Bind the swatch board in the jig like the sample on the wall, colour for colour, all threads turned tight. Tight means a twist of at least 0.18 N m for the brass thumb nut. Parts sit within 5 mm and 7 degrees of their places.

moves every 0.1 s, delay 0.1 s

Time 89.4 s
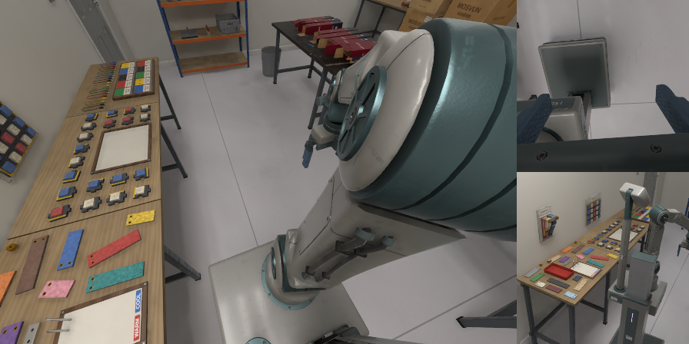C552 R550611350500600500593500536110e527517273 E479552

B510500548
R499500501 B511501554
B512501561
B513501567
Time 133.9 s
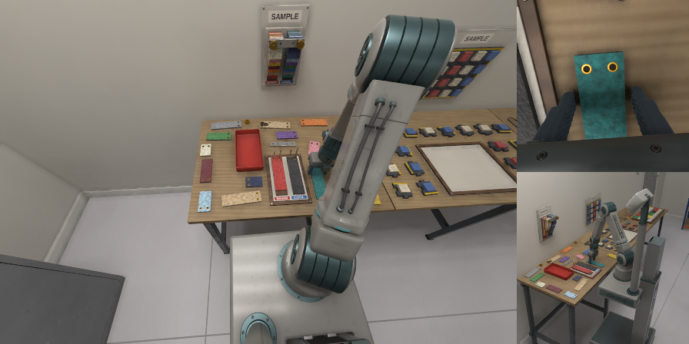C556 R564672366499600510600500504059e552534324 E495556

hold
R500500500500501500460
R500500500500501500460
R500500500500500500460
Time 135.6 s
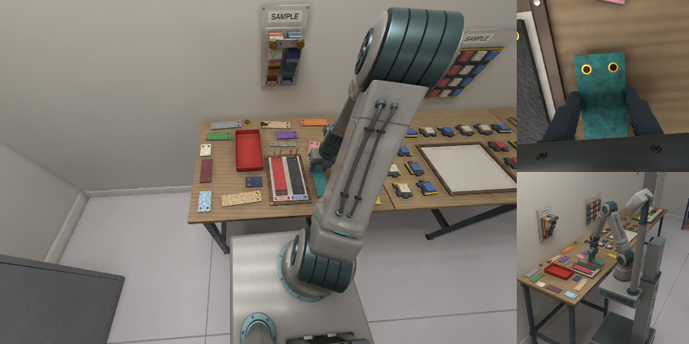C556 R562663366499599510600500503047e546528316 E495556

R474461510499500502500
R467462513499500503500
R464467514499499504500
R465475513499499504500
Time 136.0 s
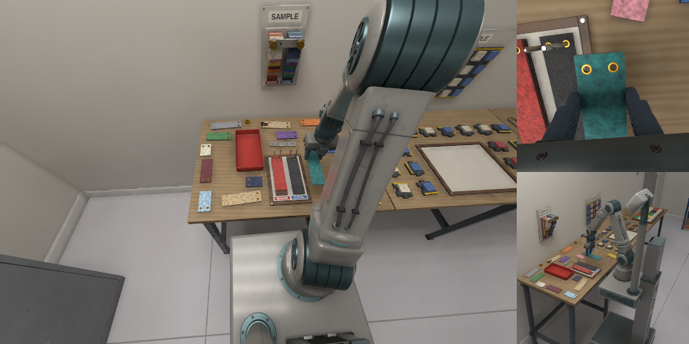C556 R551646371496599509600503503047e539522306 E495556

R471491510496498503500
R478505507494497502500
R487511505495497501500
R495510502
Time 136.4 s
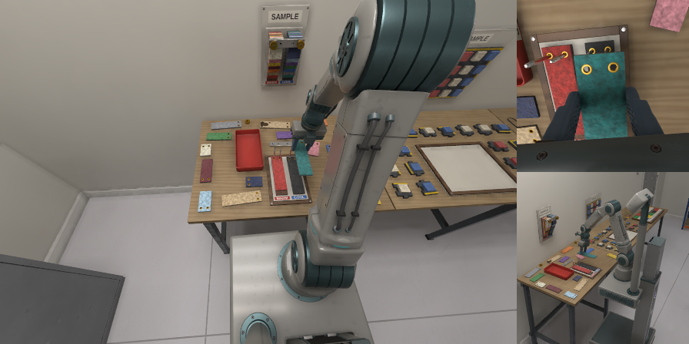C556 R541643374493600504600507506047e537523309 E495556

R498507500
R500506500
R500505500
R500505500
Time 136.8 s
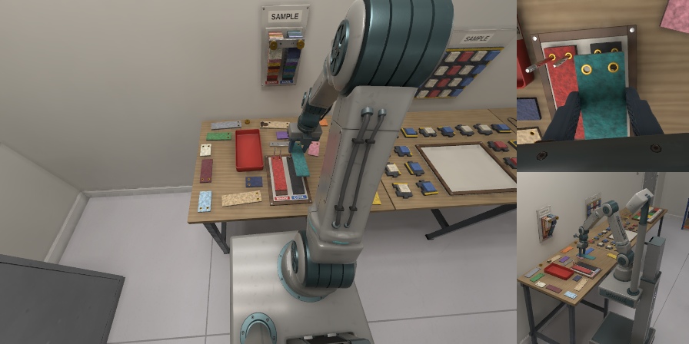C556 R539646375492600502599507507047e536525312 E495556

R500505500
R500505500
hold
R500503500499500500500
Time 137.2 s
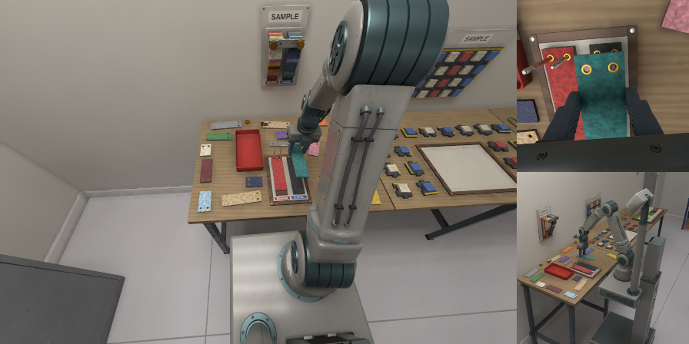C556 R539649375492600502599507507047e536526314 E495556

R501500500
hold
hold
hold
R500503501
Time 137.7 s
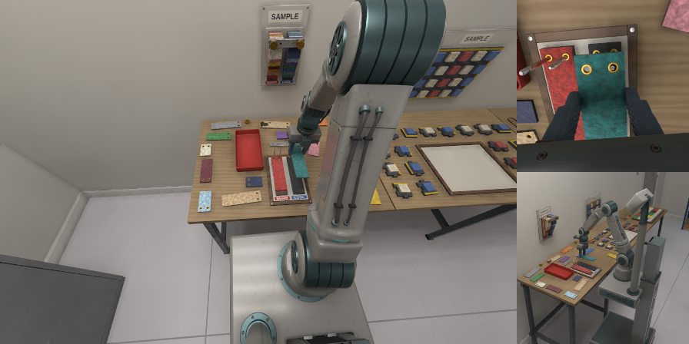C556 R539649375492600502599507507047e537526314 E495556

R501506502
R501510502
R501513502
R501518502
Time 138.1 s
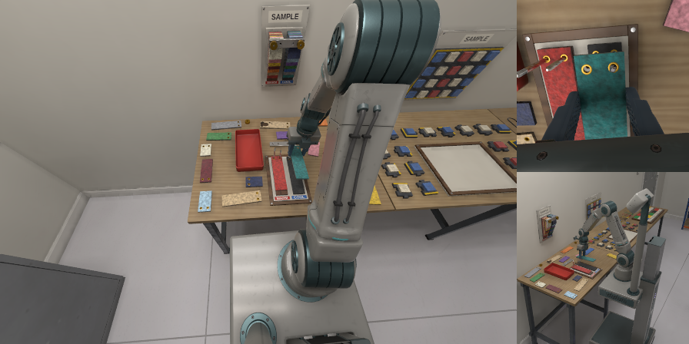C556 R539652375492600501599508507047e537527317 E495556

R501521502
R501524502502500498500
R500527501504500497500
R500525501506500495500
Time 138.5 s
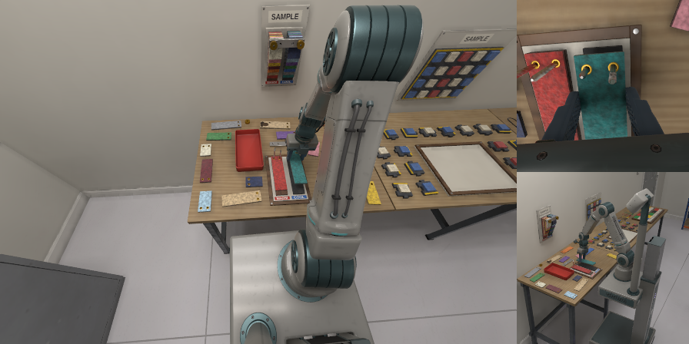C556 R539662375494600504600505507047e537531323 E495556

R500519501505500496500
R500512501504500497500
R500507500502500498512
R500503500
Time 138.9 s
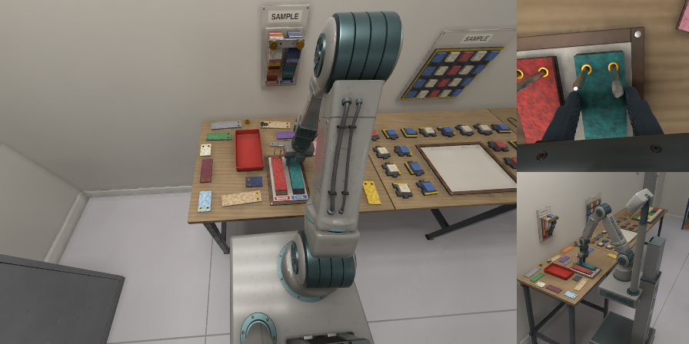C556 R539668375499600510600501508047e535532325 E495556

hold
R500500500
hold
hold
R500493500
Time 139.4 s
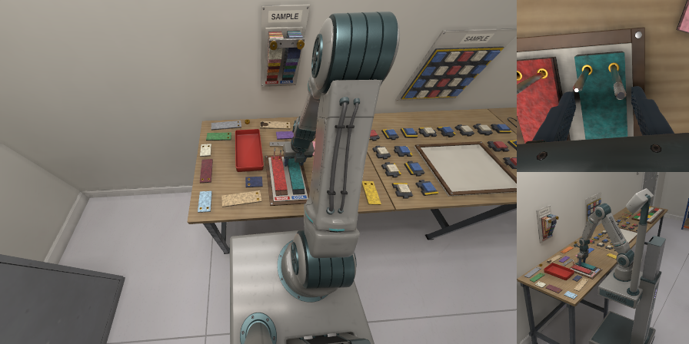C556 R539668375499599510600500508059e534533326 E495556

R499485499500501500500
R496480496500504500500
R491481492500509500500
R480487485500519500500
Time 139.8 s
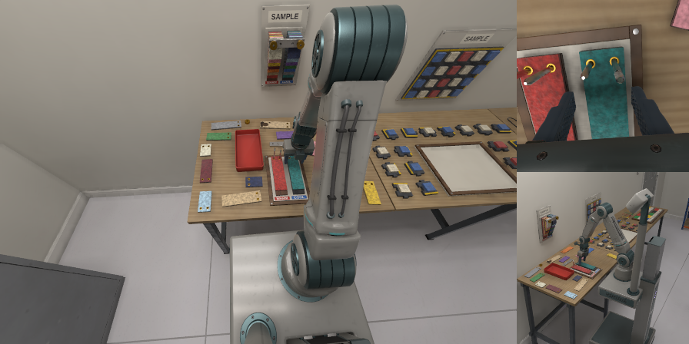C556 R538662374500599510600500504059e533530321 E495556

R470495476500529500500
R461500470500535500500
R457500466500537500500
R456500464500538500500
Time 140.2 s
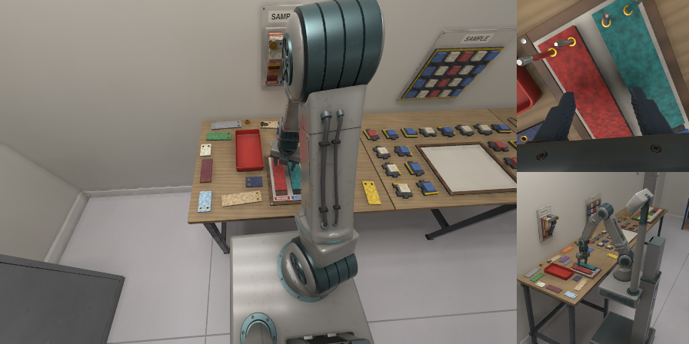C556 R525660364504599510593500462059e521526313 E495556

R455500464500539500500
R454500464500539500500
R454500464499539500500
R458500466500537500500
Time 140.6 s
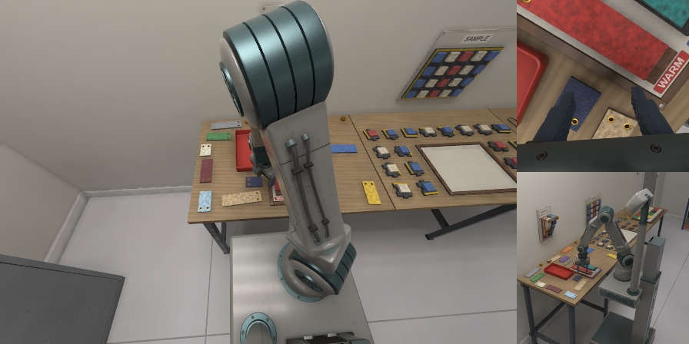C556 R506660349509599506558500419059e505525301 E495556

R463500470500534500500e472504472
R473500478500525500500e479504479
R483500486500516501500e488503487
R493500494500508501500e496502494
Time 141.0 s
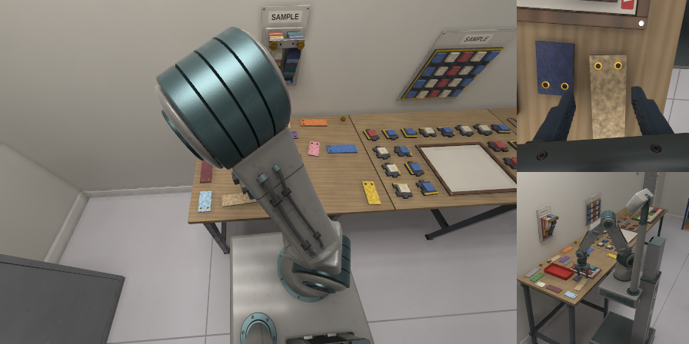C556 R492660337512599502517500402059e492527288 E495556

R498500498e499501499
Re500500501
hold
R500502500
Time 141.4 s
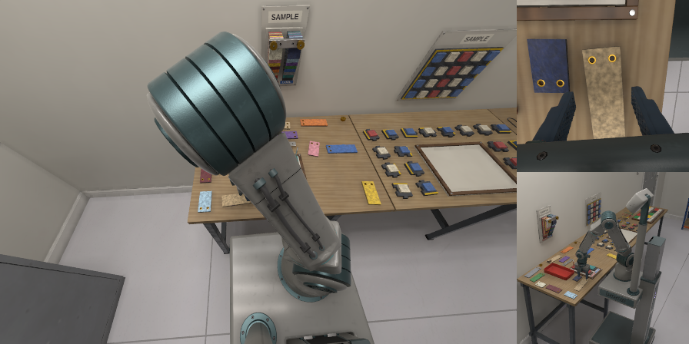C556 R492660337511599502515500401059e492527288 E495556

R500509500
R501518500
R501522499
R501522499
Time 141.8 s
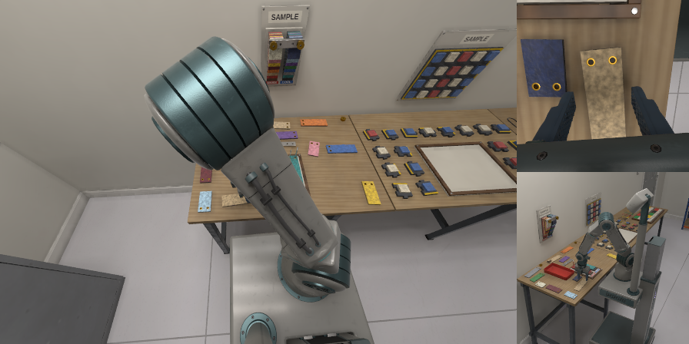C556 R492665337511599502515500401059e490529291 E495556

R500518499
R500513500
R500508500
R500504500
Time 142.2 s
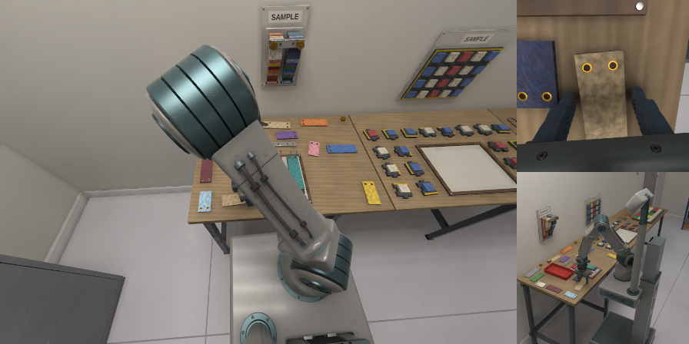C556 R492672336511599502515500401059e486534298 E495556

hold
R500500500
R500500500499500500460
R500500500500500500460
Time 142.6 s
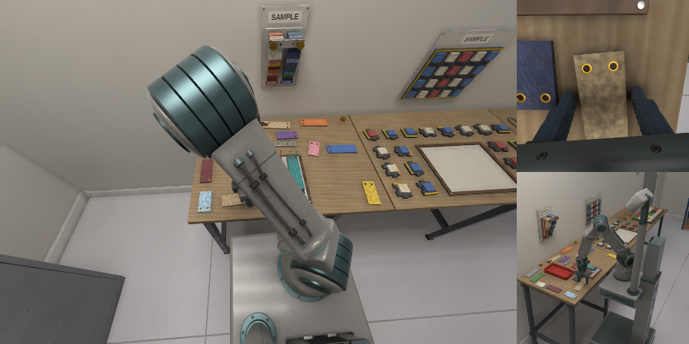C556 R492672336511599502515500401059e485534298 E495556

R500500500500500500460
R500500500500500500490
R500500500500500500490
R500500500500500500490
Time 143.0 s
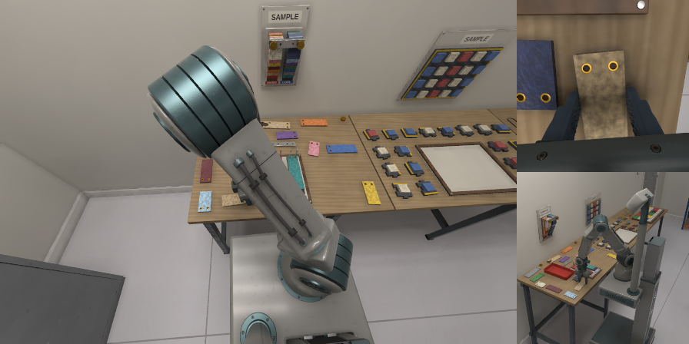C556 R492672336511599502515500401047e486534298 E495556

hold
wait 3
R503493500500495500500
R508485500500489501500
R515472500500480502500
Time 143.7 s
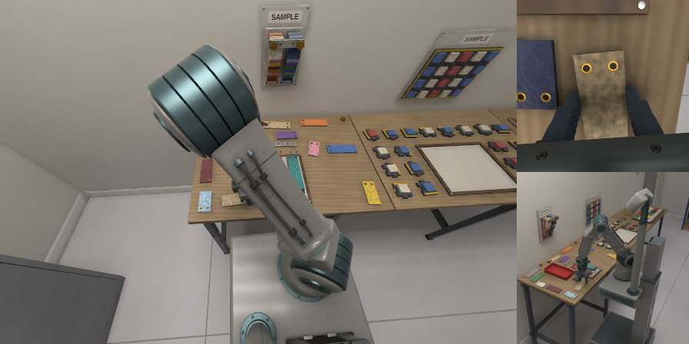C556 R492672336511599502517500402047e486533298 E495556

R521462502500472503500
R526456506499466503500
R529454512499464503500
R530454523499462503500
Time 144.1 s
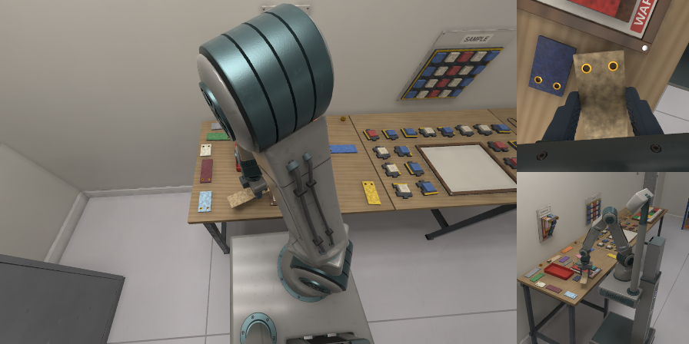C556 R500657338506600504552501415047e505522291 E495556

R529456532500462503500
R527468542500463503500
R525481549500464503500
R523501553500465502500
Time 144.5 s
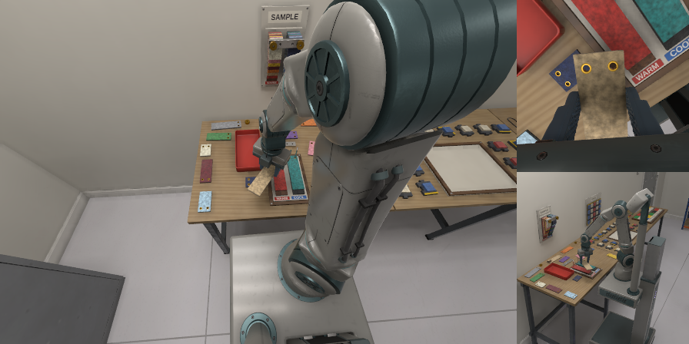C556 R512640350498600505589504454047e523518287 E495556

R521517552501467502500
R516523541501474501500
R510518527501483501500
R505511513501491500500
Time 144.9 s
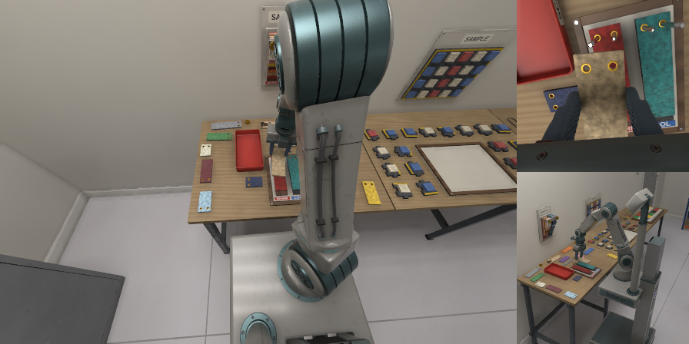C556 R521644370493600502600507497047e518524305 E495556

R501507504
R499506500
R500505499
R501505500
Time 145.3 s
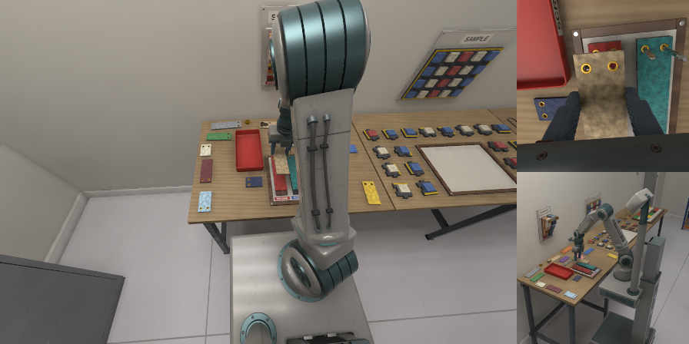C556 R522648373493600502600507505047e517526311 E495556

R500505500
hold
hold
hold
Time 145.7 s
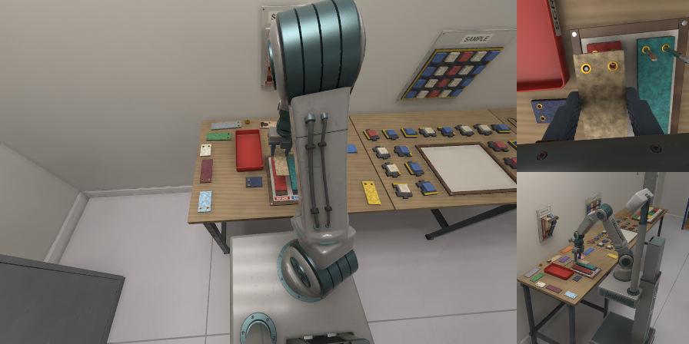C556 R522650373493600502600507505047e517527312 E495556

R501503501
R501507502
R501511502
R501514502
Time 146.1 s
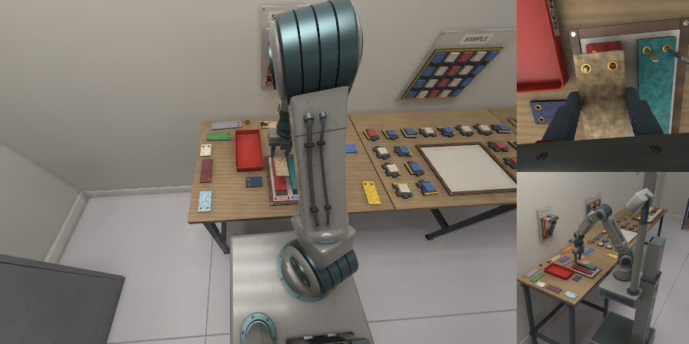C556 R522651374493600501600507506047e517527314 E495556

R501519501501500500500
R500523501502500499500
R500526501504500496500
R500525501506500494500
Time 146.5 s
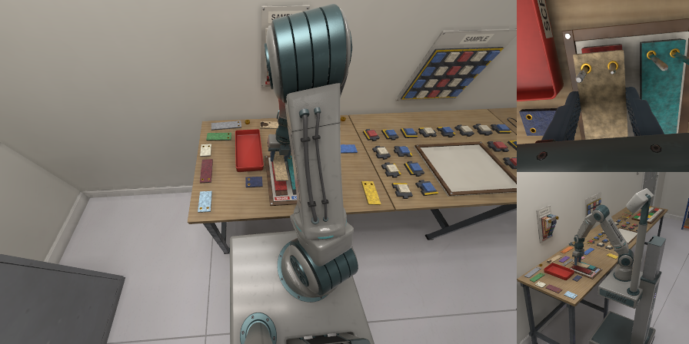C556 R522661373495600504600505506047e515531319 E495556

R500519500505500495500
R500511500503500497512
hold
R500501500
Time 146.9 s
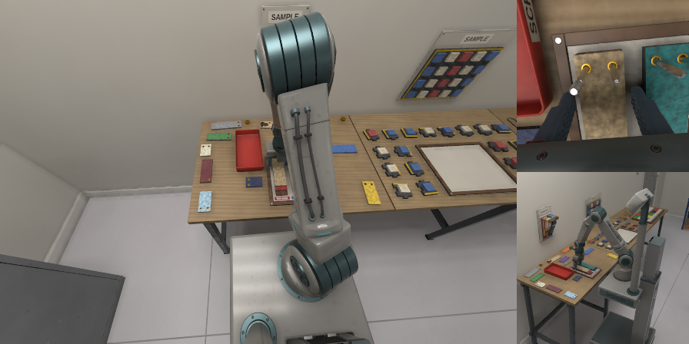C556 R522666373500600510600499506059e513533321 E495556

hold
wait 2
R500492500
R499482500500501500500
R496468504500504500500
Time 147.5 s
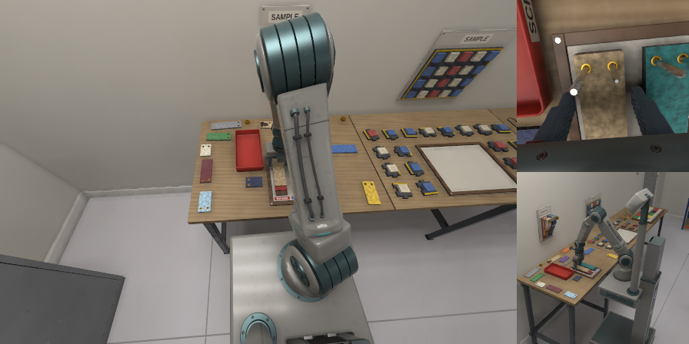C556 R522665373500600509600499506059e513533321 E495556

R492458509499507500500e490489473
R484454520497514500500
R476457530495521501507
R470469539494526501500
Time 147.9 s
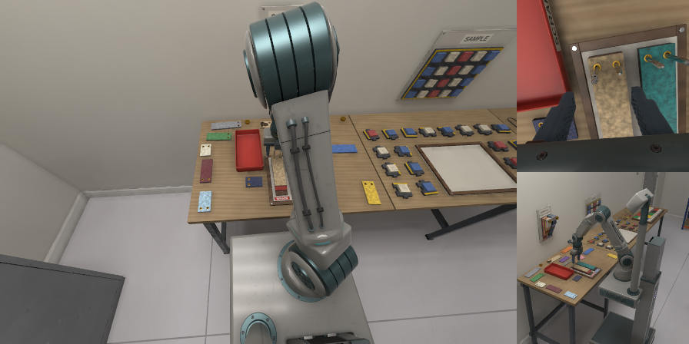C556 R517647380501600507600500491060e507529311 E495556

R466483543494528501500
R463494545494528502500
R463499546495528503500
R463501546496528504500
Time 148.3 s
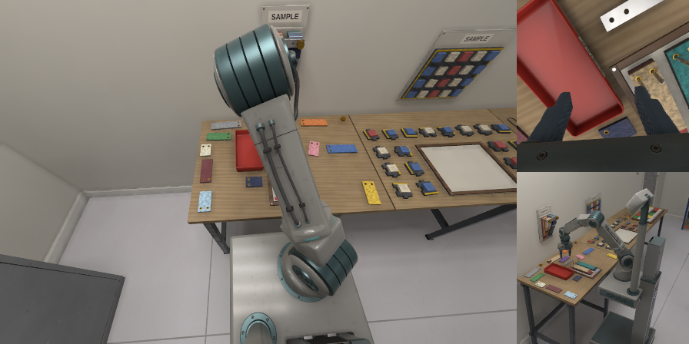C556 R505640395501600499591499457066e498537319 E495556

R463501546496528504500
R463503546496529504500
R463507547497529505500e493548537
R462517547497528506500e497554538
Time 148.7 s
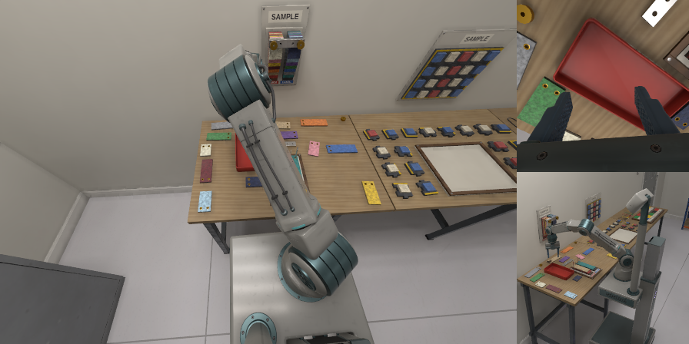C556 R489641414495600494566499425066e492554334 E495556

R463528546498528506500
R466537544498527506500
R470539540499525506500
R478532529500519505500
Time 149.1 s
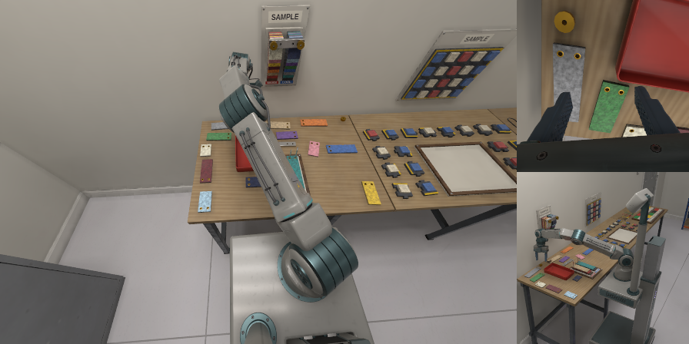C556 R474651433486599494531499405066e493578350 E495556

R487521518501513503500
R494509509501506502500
R498503504
hold
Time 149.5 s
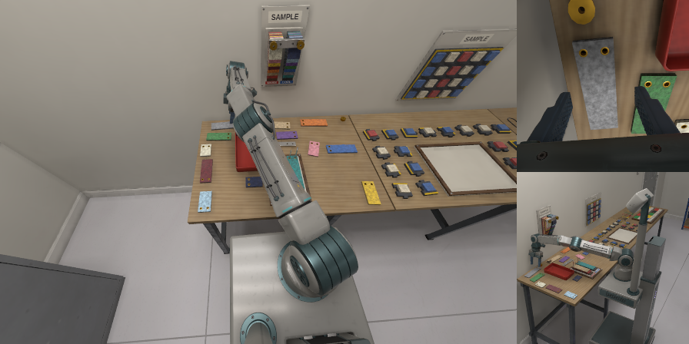C556 R467661441480598497511499401066e498595357 E495556

hold
R500509500
R500518499
R499524498
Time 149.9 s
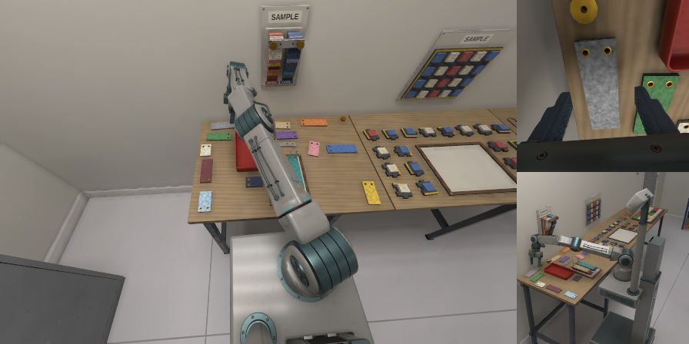C556 R467661442480598497511500401066e498596357 E495556

R499522498500499500500
R500518499
R501513500
R500508500
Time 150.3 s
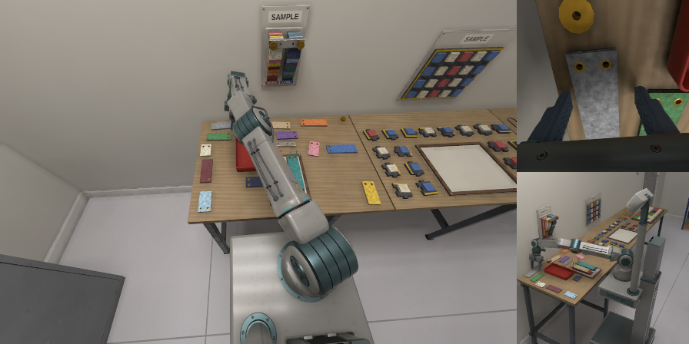C556 R467671441480598497512499401066e497599357 E495556

R500504500
hold
R500500500500500500460
R500500500500500500460
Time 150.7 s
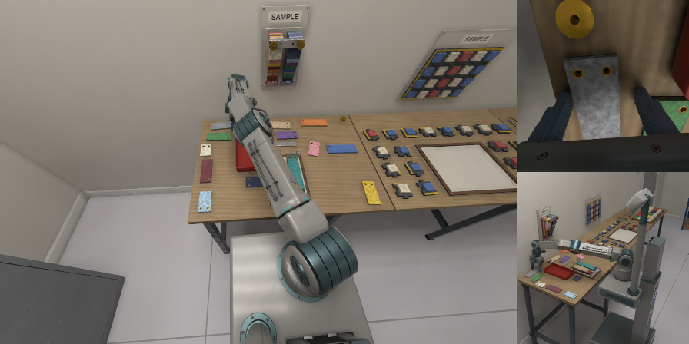C556 R467673441480598497512499401066e497600358 E495556

R500500500500500500460
R501500500500500500490
R500500500500500500490
R500500500500500500490
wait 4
R500495500
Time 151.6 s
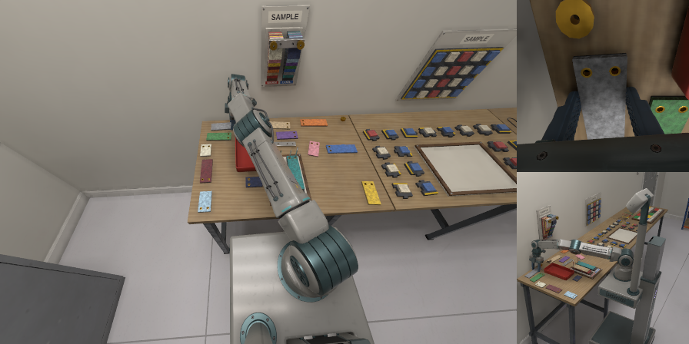C556 R467673441480598497512499401047e497600358 E495556

R501488500
R501477499
R503469496500498501500
R507462490500495501500
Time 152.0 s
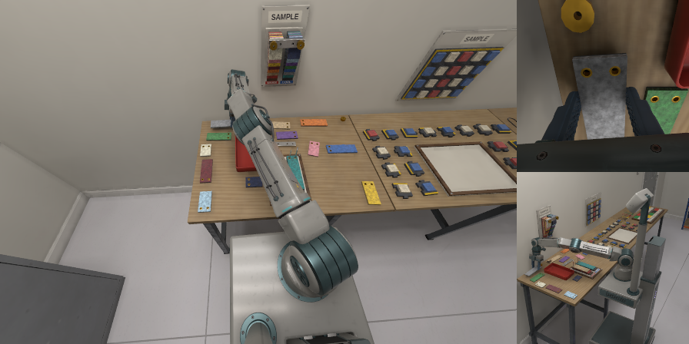C556 R467665440480598497513500401047e497594356 E495556

R512460483500492501500
R517460475500489501500e491449477
R522462468500487501500e492448474
R525469465499485501500
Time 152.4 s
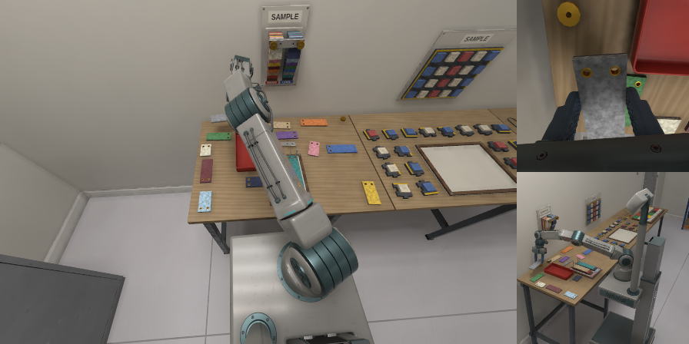C556 R473650433479598495525500403047e494579351 E495556

R526478464499484501500
R527489464499484501500
R526496465499485501500
R527499467499485501500
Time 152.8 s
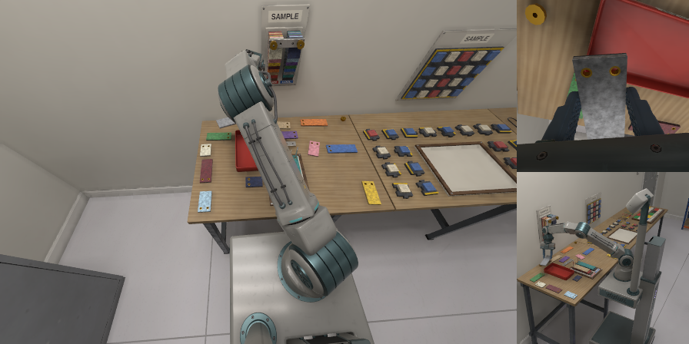C556 R485642416478597489548501413047e495557339 E495556

R527500468500484501500
R526500469500484501500
R526500470500485501500
R526500473499485501500
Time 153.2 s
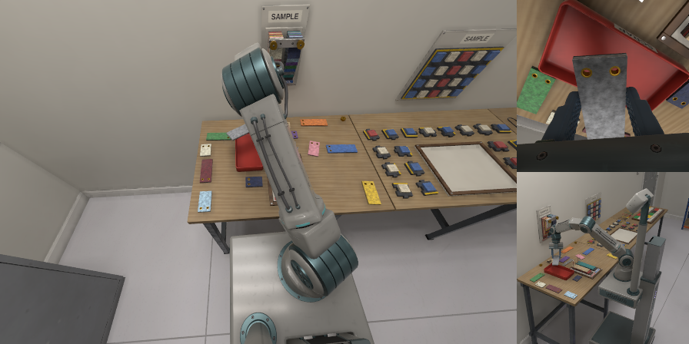C556 R494642404479597485565502424047e498549334 E495556

R527500474499485501500
R527500476500485501500
R526499477500485501500e508488492
R526499479500485501500e508490493
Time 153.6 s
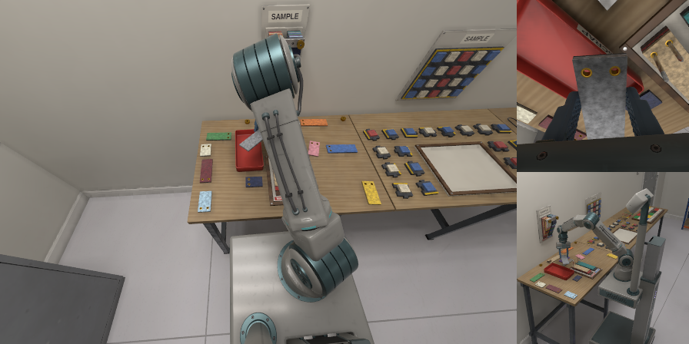C556 R505642393481596480580503440047e504542330 E495556

R526500481499484500500
R526500482500484501500
R526500483500485501500
R526499484500485501500
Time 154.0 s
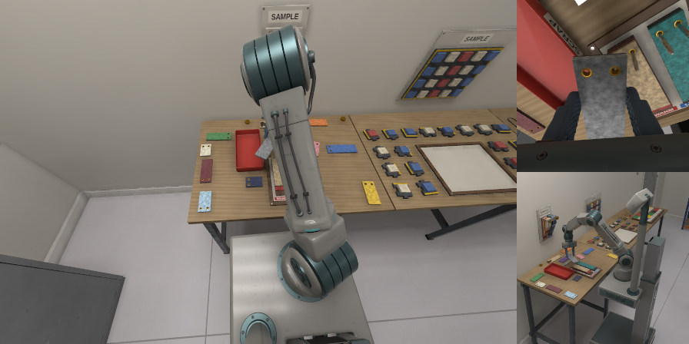C556 R518642384485596476593505462047e509538326 E495556

R526499486500485500500
R525500488500485500500
R525500489500485501500
R525500490500484501500
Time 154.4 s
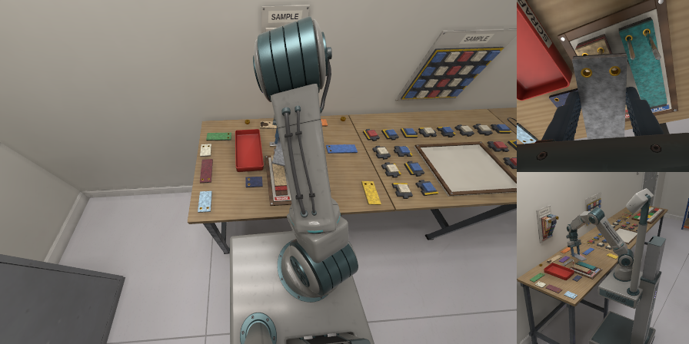C556 R527642379490596473598505481047e513536325 E495556

R525500490500485501500
R522503491500486500500
R518507494500488500500
R512509496500492500500
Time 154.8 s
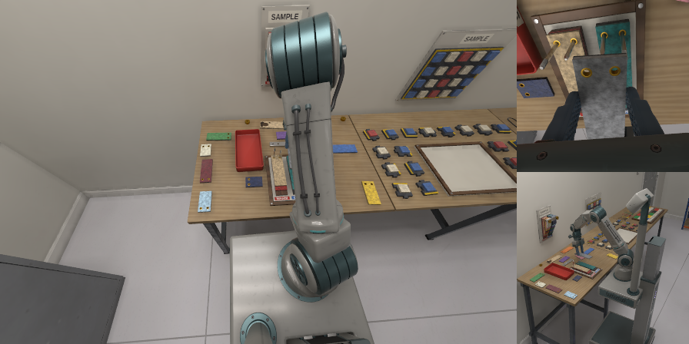C556 R536643376494596472600507502047e517534325 E495556

R507508497500495500500
R503505499
R501502500
hold
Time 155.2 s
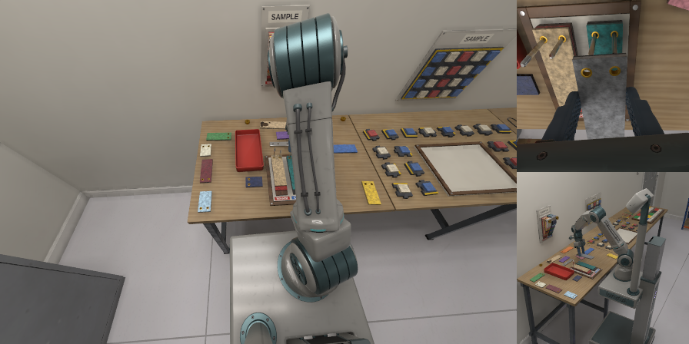C556 R539646375496596471599507509047e518535326 E495556

hold
R500502500
R500504500
R500505500
R500505500
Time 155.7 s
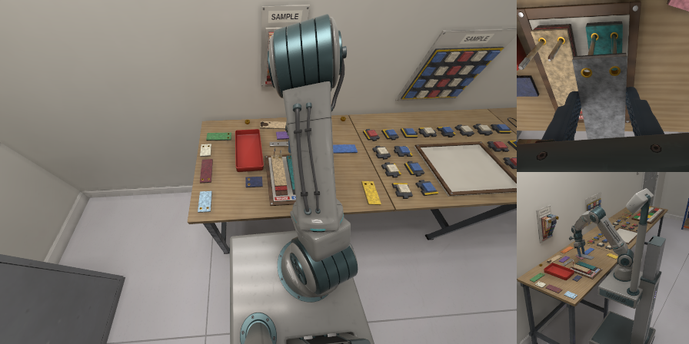C556 R539647375496596471599507509047e518535327 E495556

R500505499
R500505500
R500503500
hold
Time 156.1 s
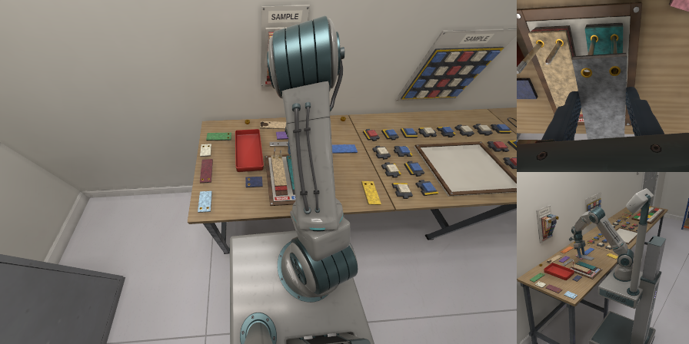C556 R539649375496596471599507509047e518536328 E495556

hold
R501503501
R501507502
R501511502
R501514502
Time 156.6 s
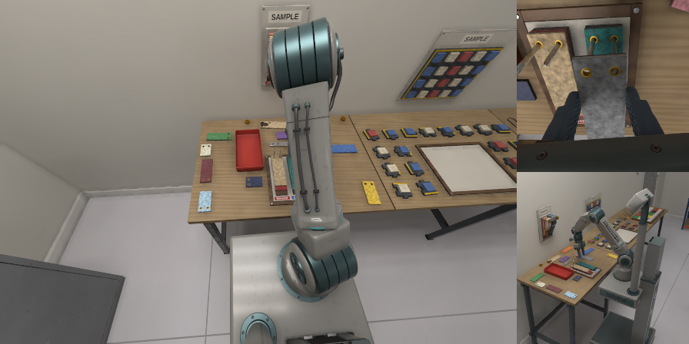C556 R539650375496596471599507509047e518537329 E495556

R501519502e495509509
R500524501502500499500
R500528501504500496500
R500527501506500494500
